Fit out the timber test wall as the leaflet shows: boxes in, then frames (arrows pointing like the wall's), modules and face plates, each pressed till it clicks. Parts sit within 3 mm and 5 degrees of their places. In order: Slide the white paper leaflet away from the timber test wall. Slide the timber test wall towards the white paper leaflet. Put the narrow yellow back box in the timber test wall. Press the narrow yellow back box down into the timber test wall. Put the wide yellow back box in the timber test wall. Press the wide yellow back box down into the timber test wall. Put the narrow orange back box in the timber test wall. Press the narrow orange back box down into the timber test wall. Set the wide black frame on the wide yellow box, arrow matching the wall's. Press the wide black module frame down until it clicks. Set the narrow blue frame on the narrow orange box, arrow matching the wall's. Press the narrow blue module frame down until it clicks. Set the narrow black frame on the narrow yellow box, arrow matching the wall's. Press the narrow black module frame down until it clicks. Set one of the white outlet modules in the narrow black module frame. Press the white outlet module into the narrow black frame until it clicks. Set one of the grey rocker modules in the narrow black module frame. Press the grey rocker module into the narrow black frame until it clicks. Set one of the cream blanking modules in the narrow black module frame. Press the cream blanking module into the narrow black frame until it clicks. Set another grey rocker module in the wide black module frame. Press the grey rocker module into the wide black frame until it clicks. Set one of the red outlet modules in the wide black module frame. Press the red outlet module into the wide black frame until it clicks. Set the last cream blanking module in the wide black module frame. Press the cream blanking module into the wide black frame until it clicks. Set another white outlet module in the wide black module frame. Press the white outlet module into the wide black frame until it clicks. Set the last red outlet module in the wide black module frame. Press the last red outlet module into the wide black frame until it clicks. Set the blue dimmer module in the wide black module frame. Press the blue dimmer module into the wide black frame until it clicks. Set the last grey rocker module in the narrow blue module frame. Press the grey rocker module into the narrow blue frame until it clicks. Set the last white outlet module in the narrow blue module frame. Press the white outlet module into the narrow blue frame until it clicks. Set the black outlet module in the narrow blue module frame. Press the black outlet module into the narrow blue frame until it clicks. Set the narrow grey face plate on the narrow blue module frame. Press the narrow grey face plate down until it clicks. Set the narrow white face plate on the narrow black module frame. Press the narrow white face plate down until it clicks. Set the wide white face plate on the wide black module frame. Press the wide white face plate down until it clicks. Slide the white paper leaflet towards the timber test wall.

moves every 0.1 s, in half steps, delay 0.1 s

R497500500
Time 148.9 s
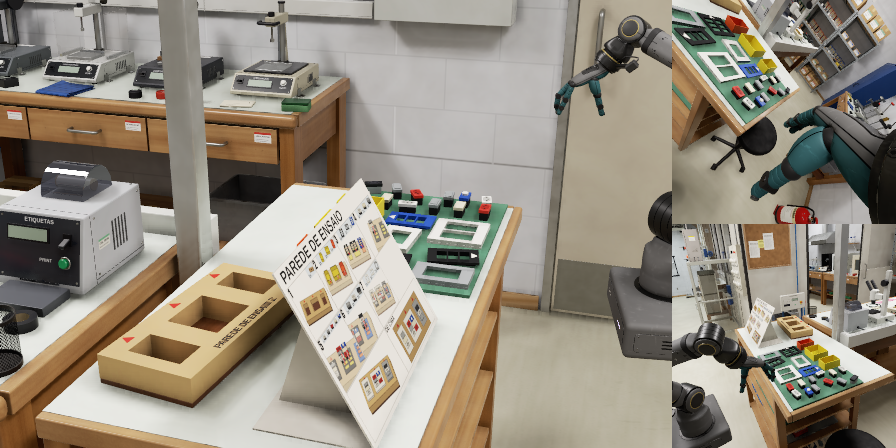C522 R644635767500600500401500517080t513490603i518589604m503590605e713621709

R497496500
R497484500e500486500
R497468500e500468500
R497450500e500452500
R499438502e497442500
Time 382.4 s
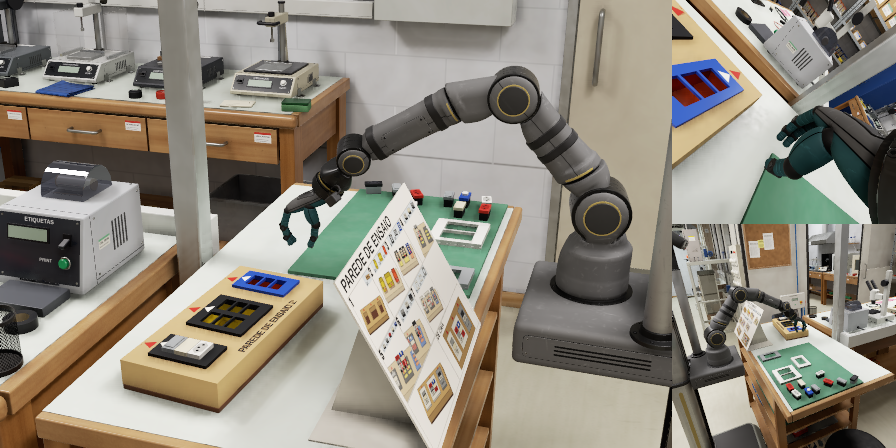C522 R483671660499600500408499539028t513519604i517560605m504560605e577592635

R609506635500494497500
R607506634500494497500
R607506634500494500500
R607506634500494500500
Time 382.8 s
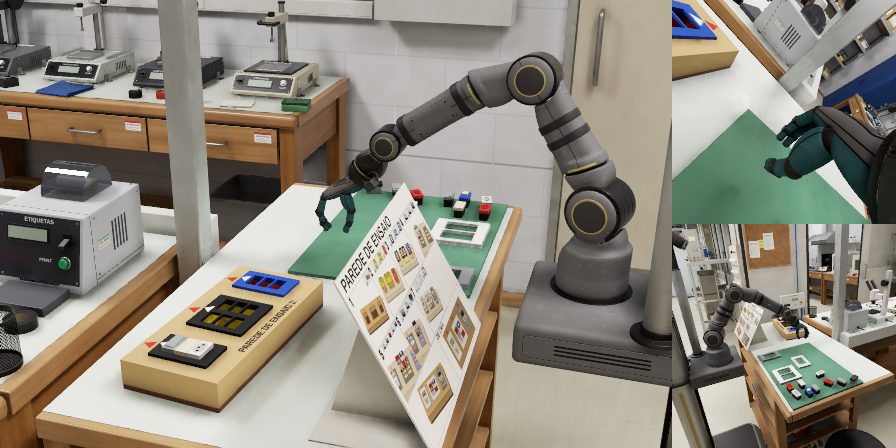C522 R501672681500600500407500536028t513519604i517560605m504560605e588588647

R608508637500492500500
R608508637
R609506638500494500500
R609506638500494500500
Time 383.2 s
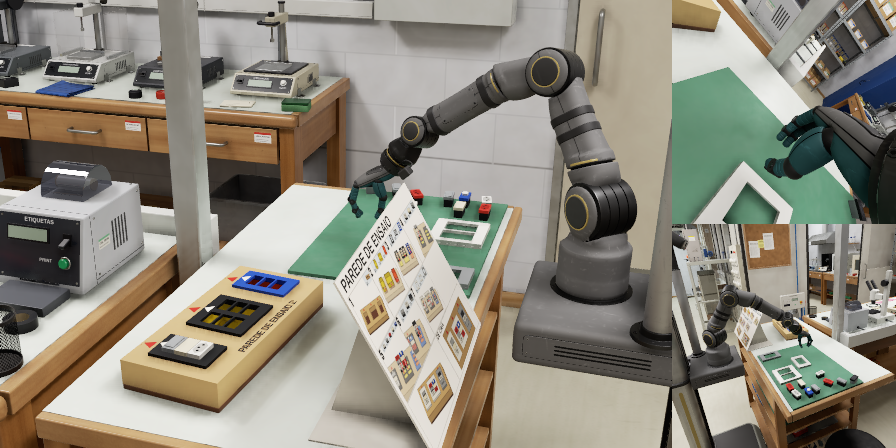C522 R518674703500600500405500532028t513519604i517560605m504560605e600588658

R609506635500492500500
R609508635
R607508634500494500500
R607508634500494500500
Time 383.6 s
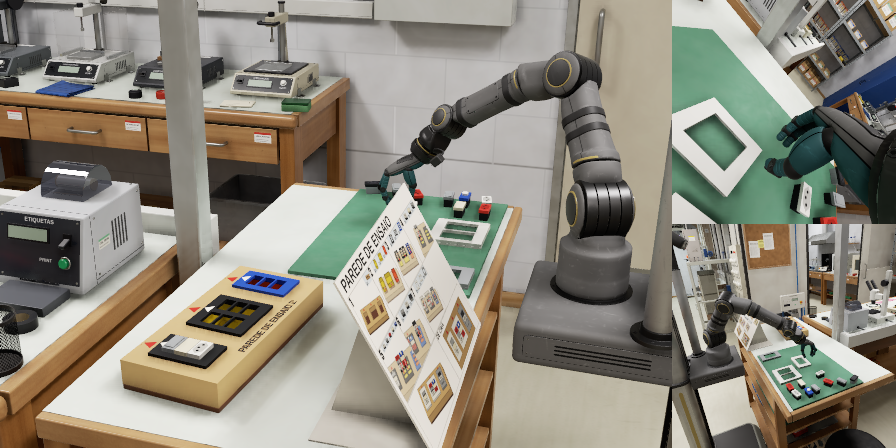C522 R538675727500600500404500528028t513519604i517560605m504560605e613594671

R607508634
R607508634500496500500
R605508630500496500500
R594508616
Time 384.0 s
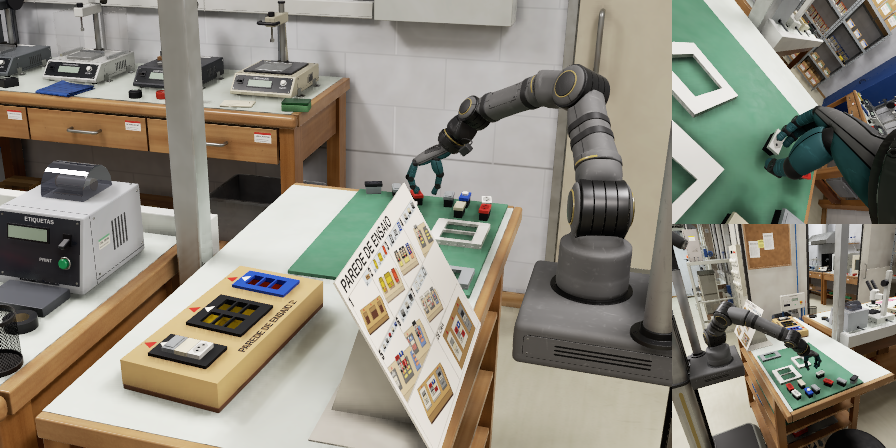C522 R556676749499600500403499525028t513519604i517560605m504560605e619605681

R578508597501498498500
R557510570501498498500
R536514548
R520514526
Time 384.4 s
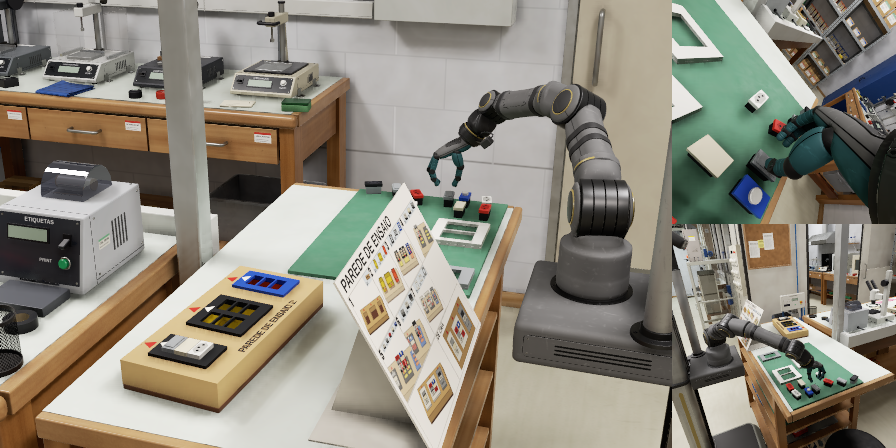C522 R567677762500600500403500524028t513519604i517560605m504560605e620615687

R510514513
R503508505
hold
hold
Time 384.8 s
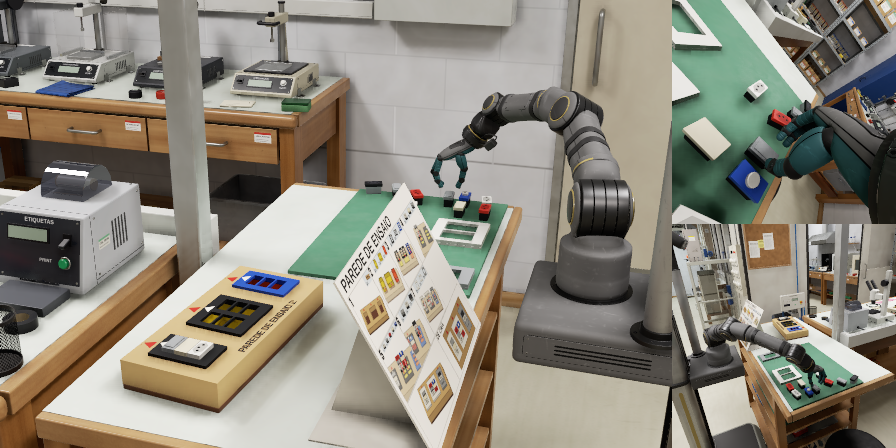C522 R568679764500600500403500524028t513519604i517560605m504560605e619618688

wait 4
R497500497
hold
hold
hold
R500498500
